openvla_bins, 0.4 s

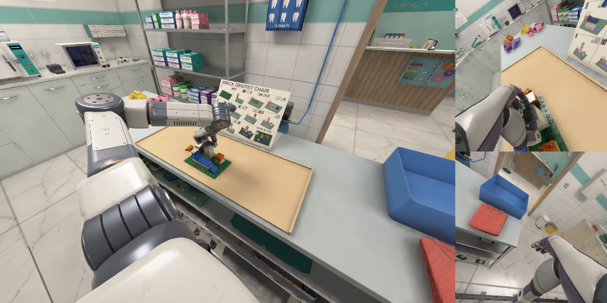R 537 339 -85, 0 78 63, 78 -39 48, 96, tips 15 -12 123, 21 106 124, 4 106 125, -13 107 122, -28 104 102. L -88 -32 723, 8 70 71, 82 37 -44, 16, tips 17 -25 107, 17 -67 107, 6 -45 62, -10 -43 56, -22 -42 51. Base. Head 52 39. Camera 517, 0 -78 -63

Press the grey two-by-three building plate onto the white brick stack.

128 128 128 128 128 128 255 128 128 128 128 128 128 128 128 128 128 128 128 128 128 128 128 126 127 128 128 128 2 127 137 132 126 120 134 128 128 128 128 128 128 128 128 128 128 128 128 128 128
